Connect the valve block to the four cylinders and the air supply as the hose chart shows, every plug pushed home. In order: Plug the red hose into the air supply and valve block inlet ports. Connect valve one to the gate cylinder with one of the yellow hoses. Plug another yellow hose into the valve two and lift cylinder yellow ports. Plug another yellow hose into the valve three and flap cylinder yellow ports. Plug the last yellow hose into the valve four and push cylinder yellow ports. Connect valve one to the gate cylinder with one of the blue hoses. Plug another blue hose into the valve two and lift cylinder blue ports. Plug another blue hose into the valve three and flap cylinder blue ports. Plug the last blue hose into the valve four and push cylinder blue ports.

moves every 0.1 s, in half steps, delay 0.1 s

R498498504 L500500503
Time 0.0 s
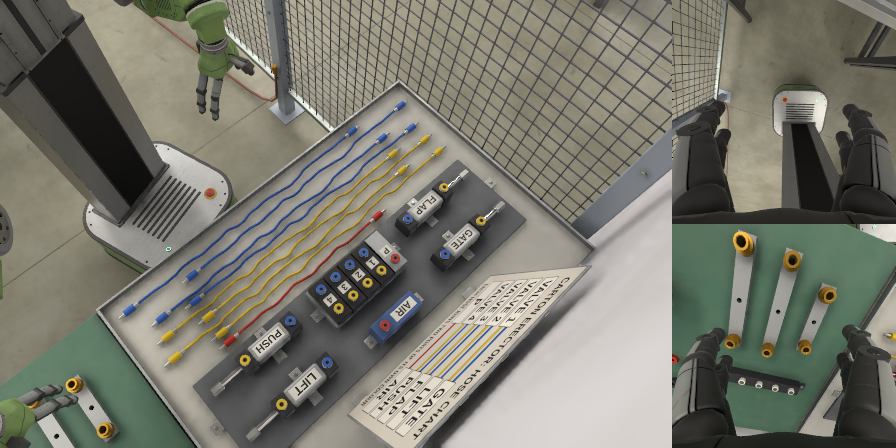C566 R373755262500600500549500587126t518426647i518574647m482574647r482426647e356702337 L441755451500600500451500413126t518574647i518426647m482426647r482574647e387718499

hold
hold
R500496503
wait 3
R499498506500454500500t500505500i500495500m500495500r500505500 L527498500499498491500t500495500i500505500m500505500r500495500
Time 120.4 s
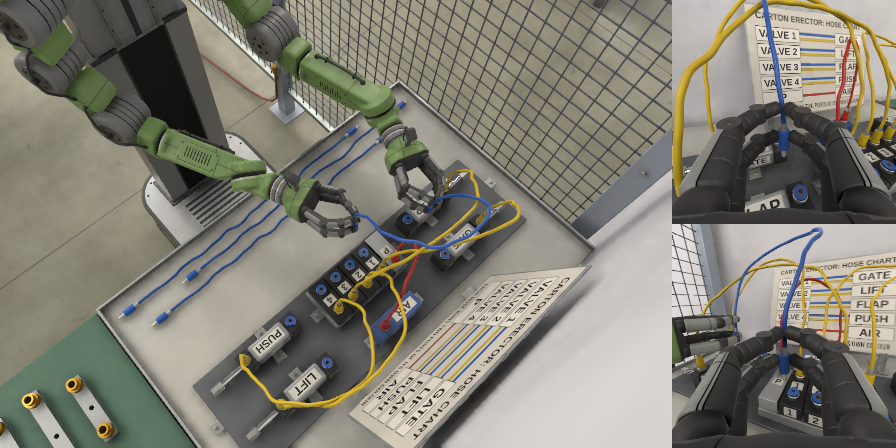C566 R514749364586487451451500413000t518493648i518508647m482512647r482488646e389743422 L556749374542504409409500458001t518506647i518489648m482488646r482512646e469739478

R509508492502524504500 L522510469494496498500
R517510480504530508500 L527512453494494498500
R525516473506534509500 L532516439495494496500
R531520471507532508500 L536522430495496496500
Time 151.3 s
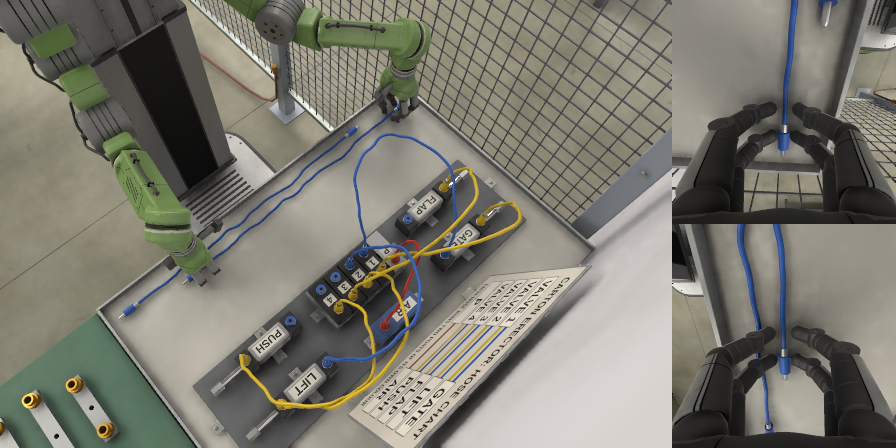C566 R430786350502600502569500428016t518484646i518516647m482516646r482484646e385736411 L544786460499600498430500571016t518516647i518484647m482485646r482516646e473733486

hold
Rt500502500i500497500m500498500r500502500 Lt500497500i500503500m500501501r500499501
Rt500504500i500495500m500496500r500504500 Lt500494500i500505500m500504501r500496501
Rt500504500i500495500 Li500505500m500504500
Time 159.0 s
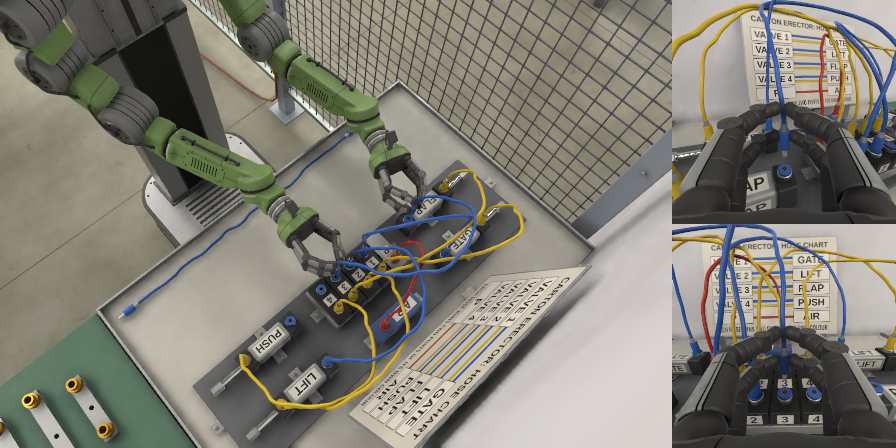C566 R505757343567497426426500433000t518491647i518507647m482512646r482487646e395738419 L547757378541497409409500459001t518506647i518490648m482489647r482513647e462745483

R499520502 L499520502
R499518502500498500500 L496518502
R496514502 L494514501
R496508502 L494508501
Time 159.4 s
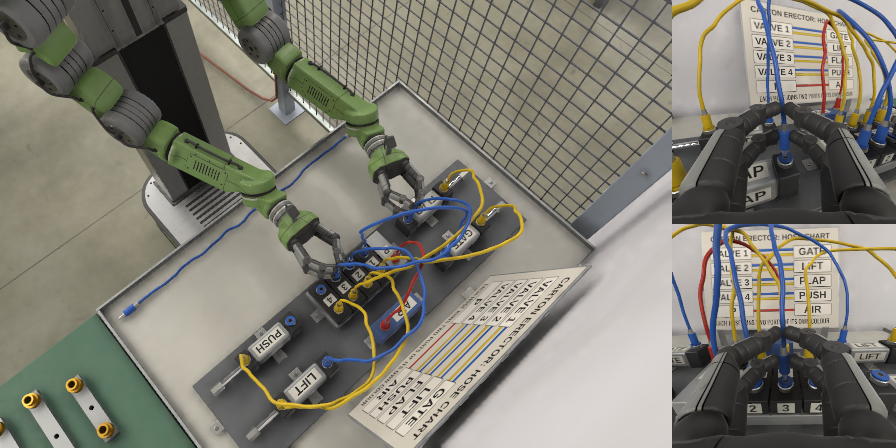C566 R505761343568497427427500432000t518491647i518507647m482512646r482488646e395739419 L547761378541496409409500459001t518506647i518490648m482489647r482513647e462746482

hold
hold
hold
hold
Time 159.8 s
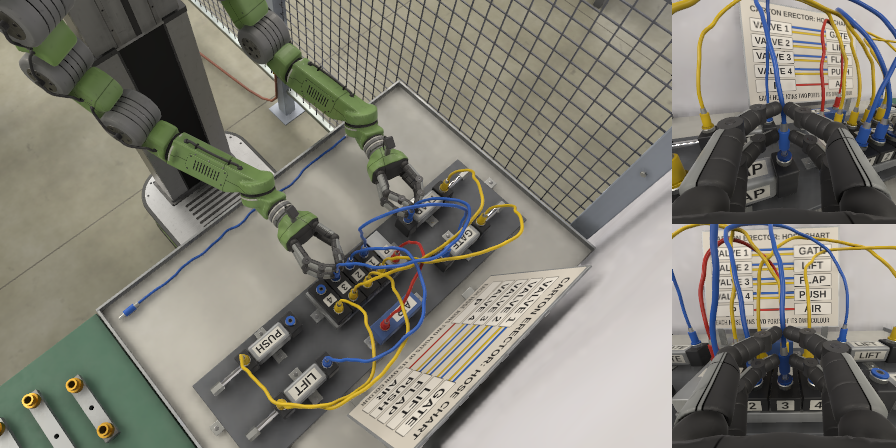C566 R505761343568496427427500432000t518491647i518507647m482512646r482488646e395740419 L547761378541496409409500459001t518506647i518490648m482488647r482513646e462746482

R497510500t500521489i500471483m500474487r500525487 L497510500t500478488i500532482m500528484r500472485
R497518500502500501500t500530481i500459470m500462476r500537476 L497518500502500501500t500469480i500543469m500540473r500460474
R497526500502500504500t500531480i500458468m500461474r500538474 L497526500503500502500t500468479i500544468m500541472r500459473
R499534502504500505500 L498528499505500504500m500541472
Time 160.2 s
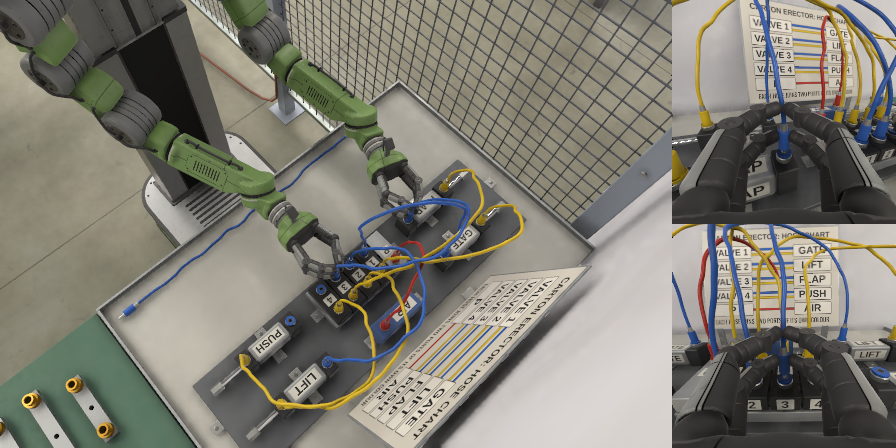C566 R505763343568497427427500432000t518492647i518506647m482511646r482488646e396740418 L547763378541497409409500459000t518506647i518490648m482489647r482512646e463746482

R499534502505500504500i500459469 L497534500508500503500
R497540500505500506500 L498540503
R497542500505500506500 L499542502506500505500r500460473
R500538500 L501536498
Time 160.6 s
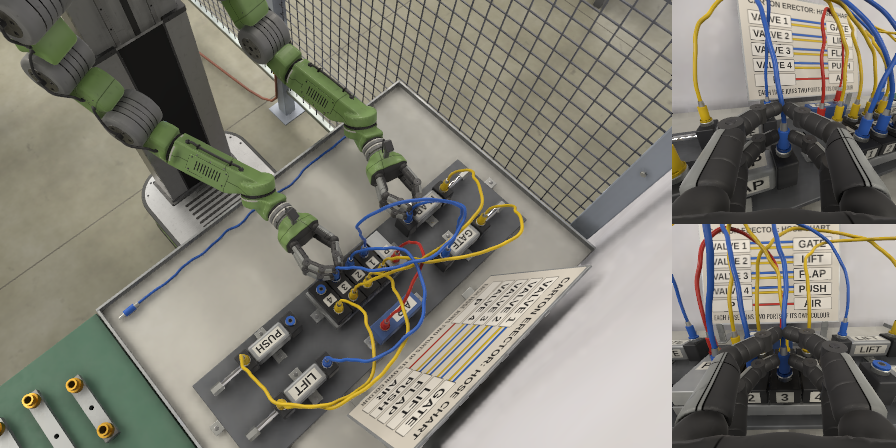C566 R505764343568498426426500432000t518492647i518506647m482511646r482488646e397740418 L546764378541498409409501459000t518506647i518490648m482489647r482512646e463746481

hold
L500536500
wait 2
R500514500502500504500 L500514500502500504500
R500494500500500503500 L500494500500500503500
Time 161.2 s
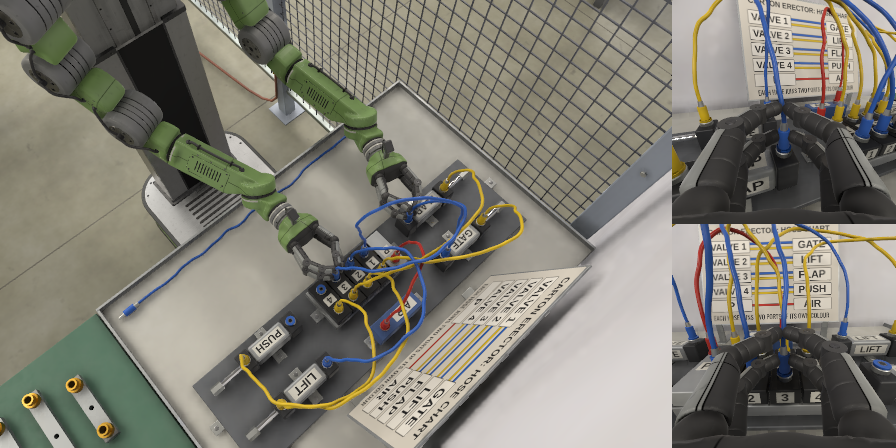C566 R505764343567497426426500432000t518492647i518506647m482511646r482488646e397740418 L546764378541498409409501459000t518506647i518490648m482489647r482512646e463746481

R500492500 L500492500
L500492500
Rr500538475
hold
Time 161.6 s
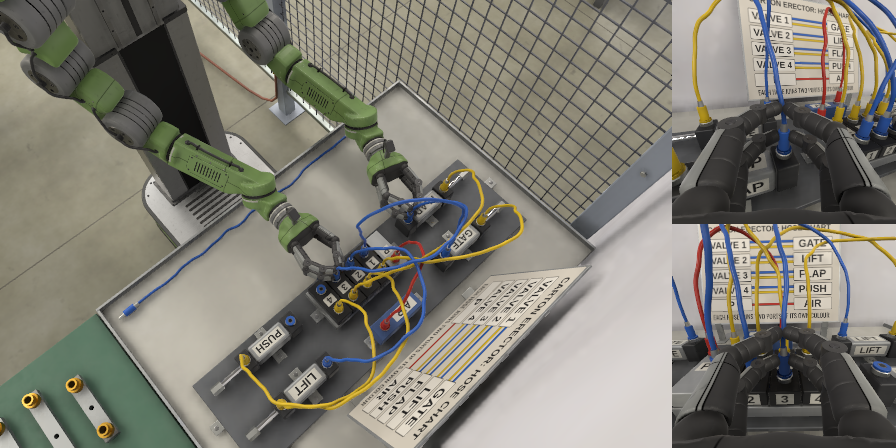C566 R505764343568499426426500432000t518492647i518506647m482511646r482488645e396740418 L547764378541499409409500459000t518506647i518490648m482489647r482512646e462746482

Rt500530481i500460470m500462475 L499494502m500540472
R499496502t500521487i500470479m500471483r500529483 L499496502t500478486i500533478m500531481r500469482
R498498503t500504495i500492493m500490495r500510495 L499498502t500497495i500511492m500511494r500489494
R495498504t500492499i500510499m500505500r500496500 L496498505t500511499i500494498m500495500r500504500
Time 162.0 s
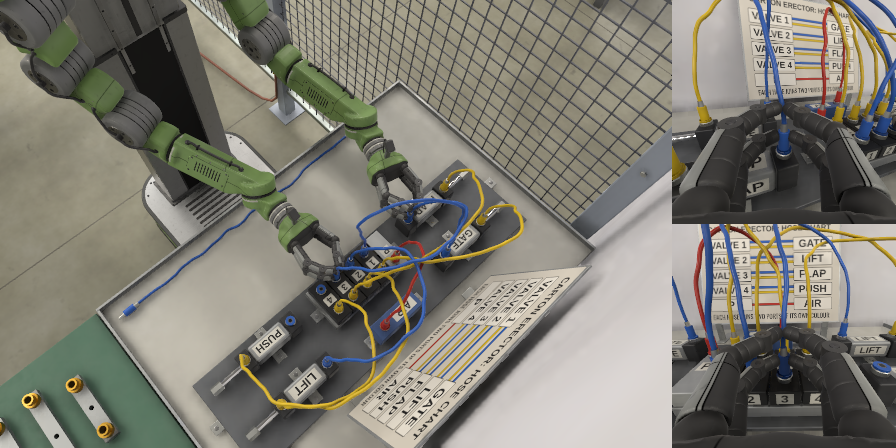C566 R505764343568498426426500432000t518492647i518506647m482511646r482488646e395740419 L547764378541499409409500459000t518506647i518490648m482489647r482512646e462746482

R491498508498498499500t500490500i500512500m500507501r500494501 L495496511t500512500i500491499m500493500r500506500
R475490524497488498500t500490501i500513501m500507501r500494501 L484490533500506500500t500512501i500490500m500493500r500506500
R460484538492476497500t500496501i500507501 L477484552501512498500t500505501i500494501r500504501
R460482538484472501500i500502500m500501500r500499500 L478480551502520494500t500501500i500499500m500499500r500501500
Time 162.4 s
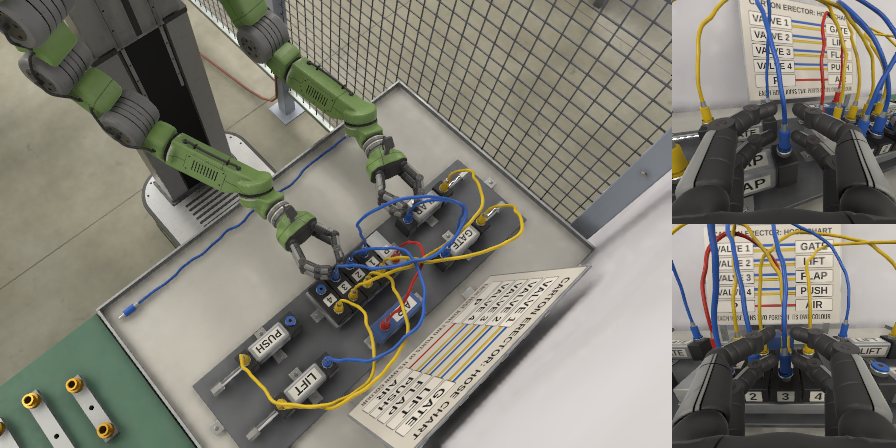C566 R502762346572496431430499428021t518481646i518518646m482518646r482482646e388742421 L545763383539499408408500461021t518519646i518482646m482482646r482518646e459746486

R470486528480472507500i500499500 L484484535506524492500t500499500
R485492514477478515500t500501500m500499500 L493490520510524493500t500499500i500501500r500499500
R493496502476486519500 L500494507516522492500t500499500
R496496499480492527500 L503492502520520490500
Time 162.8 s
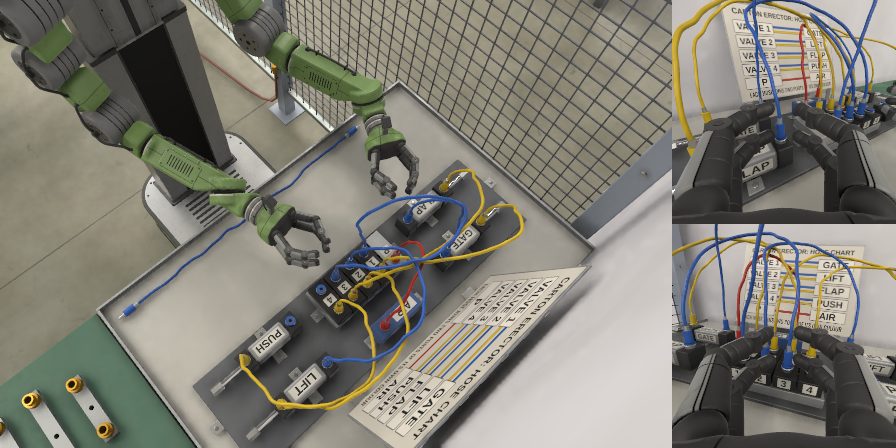C566 R497760352583493445445483418021t518482647i518518646m482518646r482482646e380749424 L542760389524503403403507477021t518519647i518482646m482482646r482518646e461745487

R492494497484498533500 L500492503524520491500
R488490496487498535500 L499492504526518492500
R488490496490496535500e497484500 L500490503526518492500e518492493
R489492495491492536500e501488498 L503490502526518492500e532480486
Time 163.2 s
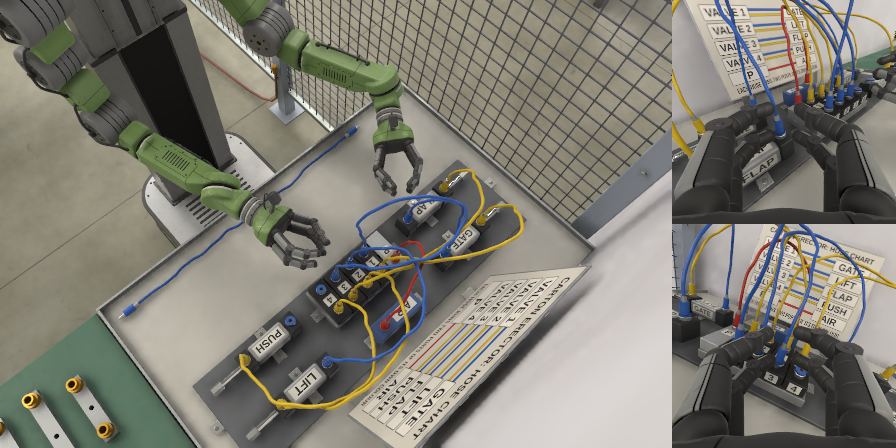C566 R496759350585508447454461420020t518482647i518518646m482518646r482482646e378747425 L542759390511519402402516492020t518518647i518482646m482482646r482518647e467742485

R489494492491492536500 L504494501526516492500
R485494487491490536500 L503496502526514492500
R479496482491490536500 L503494502525512489500
R472494477490490535500 L502494504525508489500
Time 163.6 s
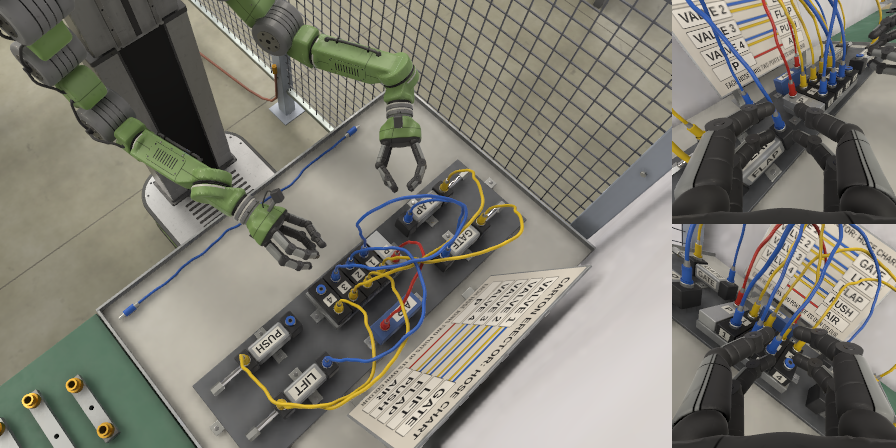C566 R493758348584526452472445421020t518482647i518518646m482518646r482482646e379746424 L543758390502536407403523507020t518518647i518482646m482482646r482518647e472738482

R467496474491492536500 L502496507527506490500
R464500468491492536500 L504498508527506490500
R459502465493494537500 L504502508527506490500
R456506462494496538500 L504506508527506490500
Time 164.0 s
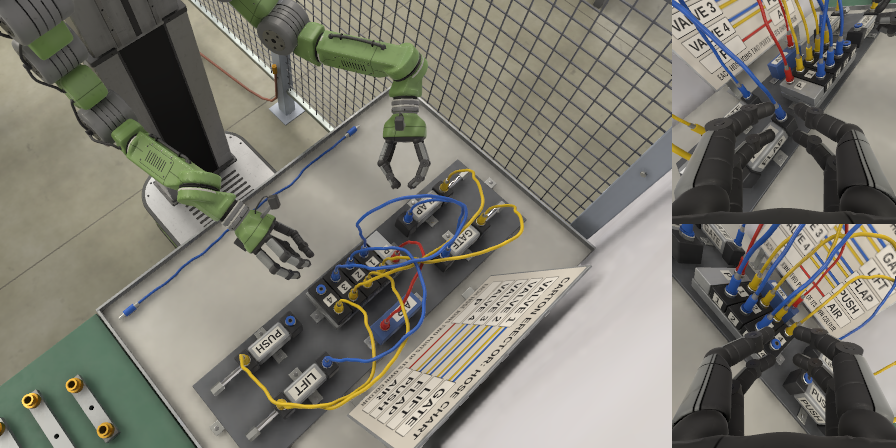C566 R486759342577544455493435424020t518482647i518518646m482518646r482482646e381744421 L544758392501554416405528517020t518518647i518482646m482482646r482518647e476734480

R454508461494498538500 L504510508527508490500
R451512459494496538500 L504510508527508490500
R448512459497496538500 L503512510529508491500
R450512461500494537500 L501512508529510491500
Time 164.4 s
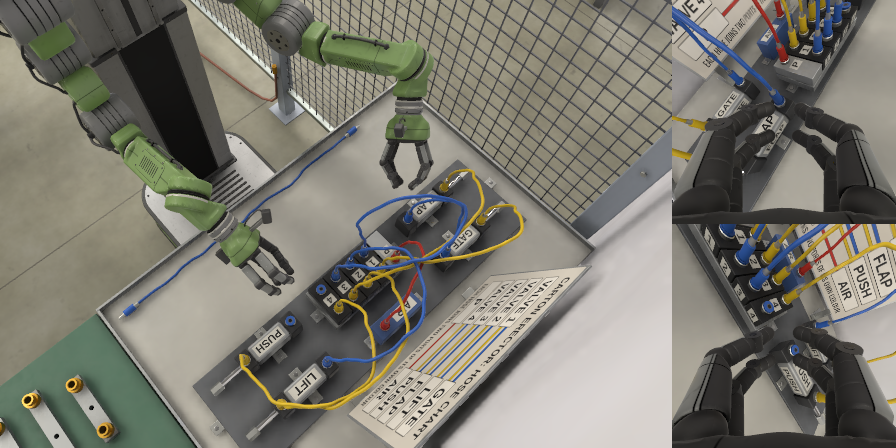C566 R476761333564562455514433427020t518482647i518518646m482518646r482482646e385741416 L545761394501569428409530528020t518518647i518482646m482482646r482518647e479731476

R450514461500492537500 L498512509528510493500
R444512461503492537500 L496512512528510493500
R439510465504492538500 L491512516530510492500
R425510474507492538500 L479510532530512492500
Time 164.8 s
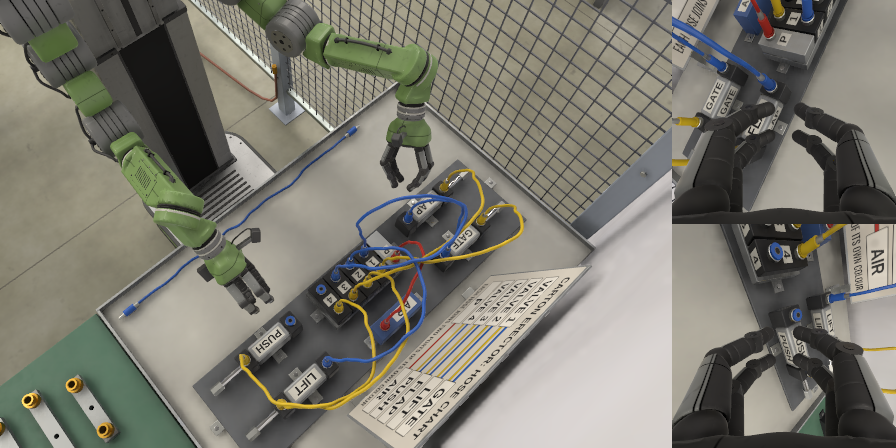C566 R464765325547578459536440428020t518482647i518518646m482518646r482482646e389737408 L545765397500583444413528540020t518518647i518482646m482482646r482518647e481728472

R407510484510492534500 L466510547529512494500
R398508497510492530500 L456510560528512496500
R395510505511494528500 L447508565528512496500
R396510510515494526500 L445508569527510497500
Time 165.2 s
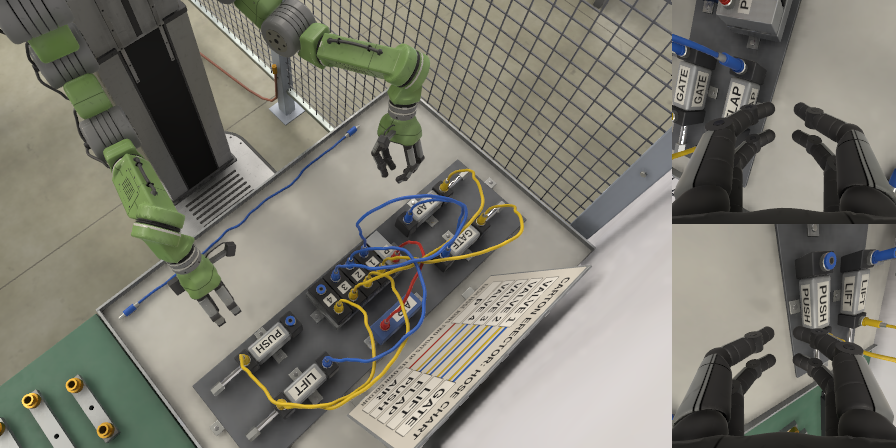C566 R443768322529590467553456428020t518482647i518518646m482518646r482482646e386735406 L538768407501593463418522553020t518518647i518482646m482482646r482518647e475728475

R396510513517494525500 L444512570526510499500
R397512516518494523500 L442512572527512500500
R398512517522494521500 L441512571527514500500
R405512517526490522500 L443512567526514502500
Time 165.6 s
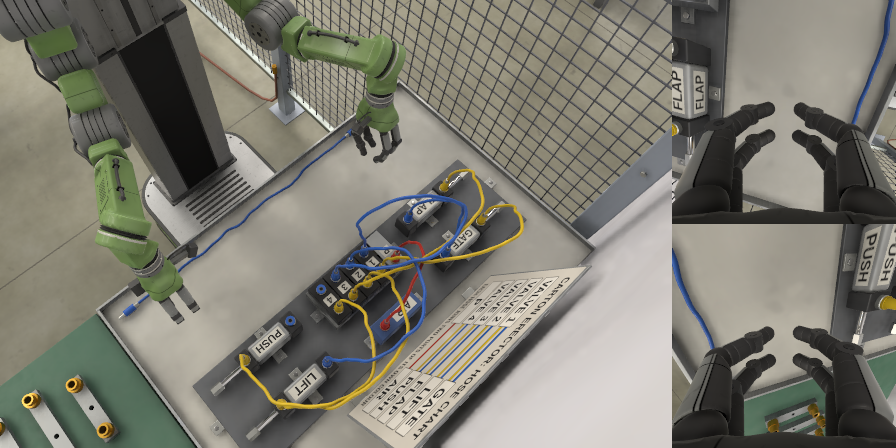C566 R421770325515597479563475426020t518482647i518518646m482518646r482482646e382732406 L526770423500598481423513563020t518518647i518482646m482482646r482518647e465729481

R411512517527488520500 L447514563523514502500
R417516516527494515500 L447516558519512501500
R424518516523500509500 L451518553513508502500
R452512512512502507500 L468514536508504503500
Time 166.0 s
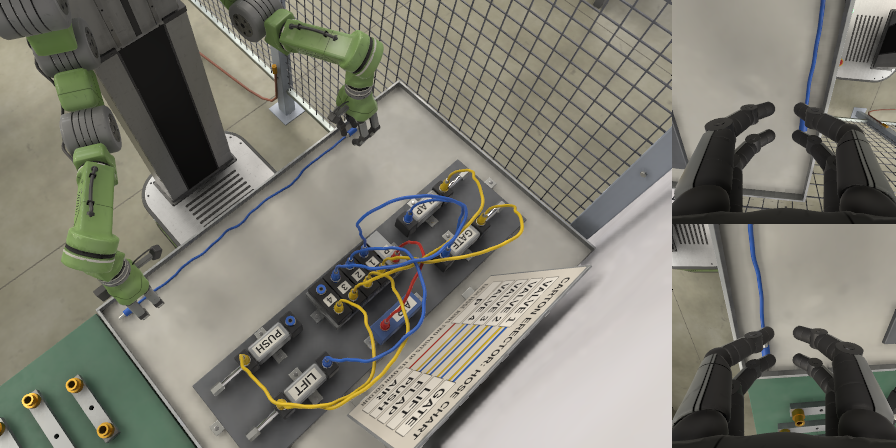C566 R401774329504600499569496428020t518482647i518518646m482518646r482482646e380729402 L515773436499600496430502571020t518518647i518482646m482482646r482518647e456730487

R482502507 L488506516
hold
hold
hold
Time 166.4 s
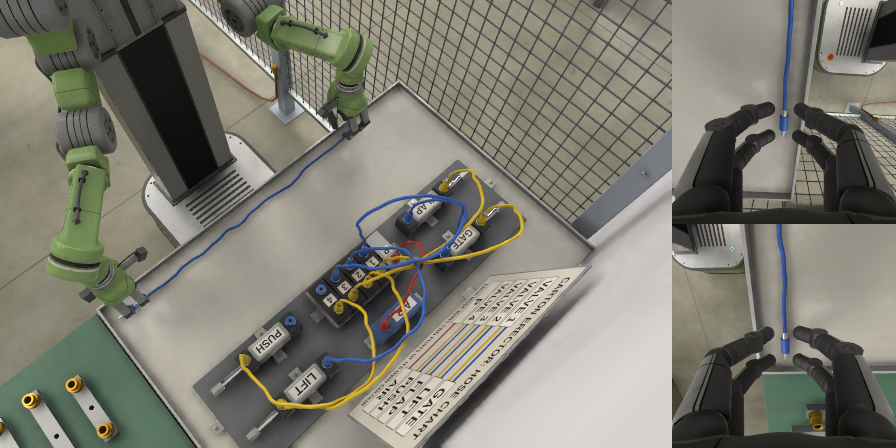C566 R397775330502600502568500427020t518482647i518518646m482518646r482482646e379729402 L512775440498600498430500572020t518518647i518482646m482482646r482518647e455730488

hold
L496498502
R498498503 L496498505
hold
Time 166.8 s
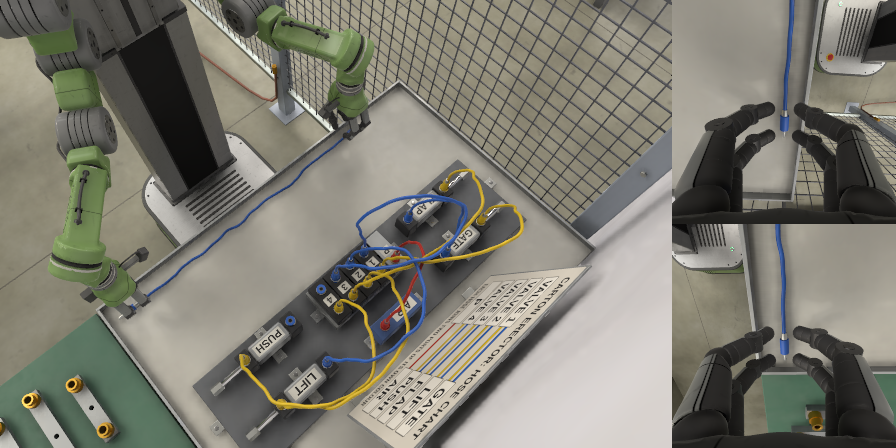C566 R397775330502600502568500427020t518482647i518518646m482518646r482482646e379729402 L512774440498600498430500572020t518518647i518482646m482482646r482518647e455730488

hold
hold
R500516503501500498500t500501500m500499500r500501500 L500518500t500499500i500501500m500501500r500498500
R503532502501498498500t500506498i500492497m500491497r500508497 L500536500500498500500t500494498i500508497m500508497r500491497
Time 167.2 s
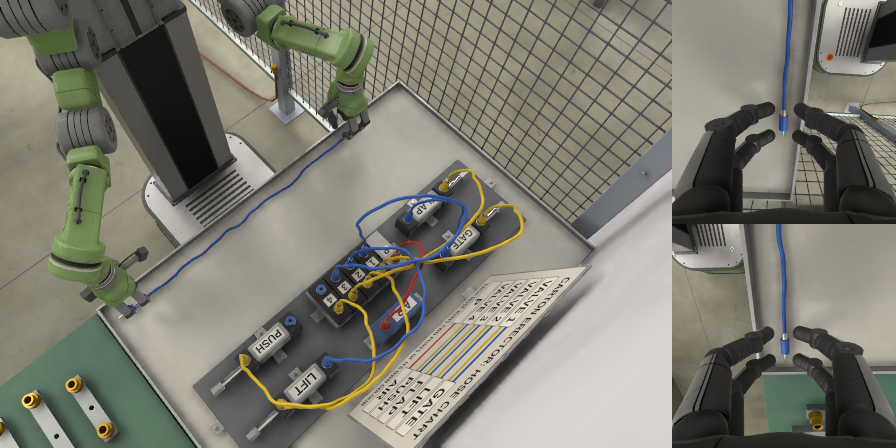C566 R397776330502600502568500427020t518482647i518518646m482518646r482482646e379729402 L512776440498600498430500572020t518518647i518482646m482482646r482518647e455730488

R503536502t500502500i500499500m500498500r500501500 L500538500t500498500i500501500m500501500r500498500
R500532503t500505498i500493498m500493498r500507498 L500532500t500495499i500506499m500506499r500493498
R498526503t500510496i500486495m500486495r500514495 L499526502t500502501i500498502m500498502r500503501e499518502
R499518502t500498501i500502501m500503501r500498501e499508504 L498520503i500498501m500498501r500503501
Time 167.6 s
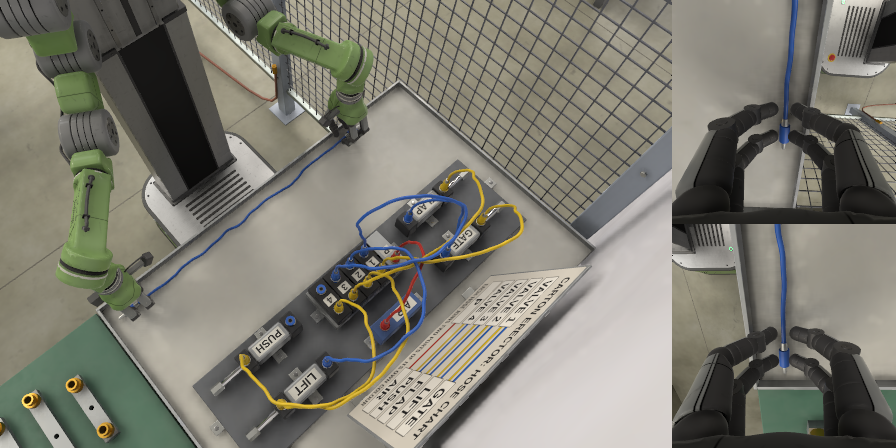C566 R398783330502600503569501428005t518489644i518510644m482509644r482490644e379732403 L512783439498600498430500571011t518513646i518487646m482487646r482512645e454734488

R499512502i500506503 L501510498498504499500
R499514504m500510504r500491504 L508502493498506499500
R499512502 L508502493500504500500
R500510500
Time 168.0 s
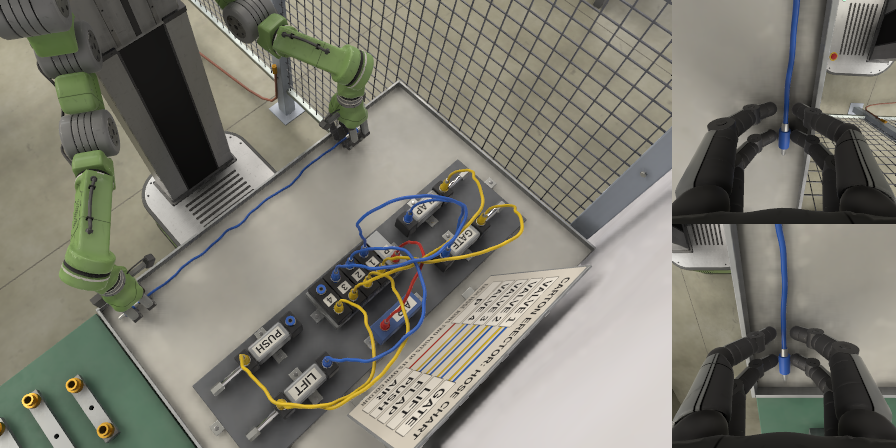C566 R398786330502600502569500428015t518484647i518515646m482515646r482484646e379733403 L513785438498600498432500573016t518516646i518484646m482484647r482516646e455735488

Ri500501500 L499502502
L495502504
Rr500500501 L496506502
L497508500
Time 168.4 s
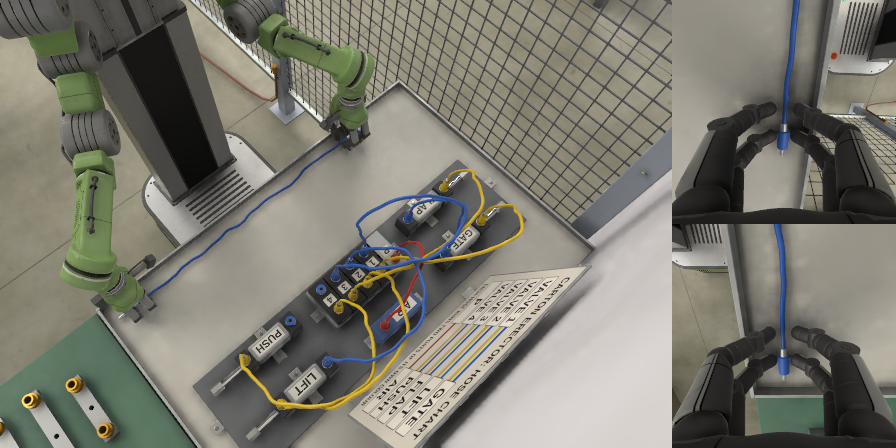C566 R398786330502600502569500428016t518484647i518516647m482515646r482484646e379733403 L513786439498600498432500573016t518516646i518484646m482484646r482515646e455735488

Rm500503501 L497508500
hold
Rm500503501 Lr500502501
hold
Rt500503500i500497500m500499501r500502501 Lt500497500i500502500m500501501r500499501
Rt500505500i500495500m500496500r500505500 Lt500495500i500505500m500504501r500497501
Rt500505500
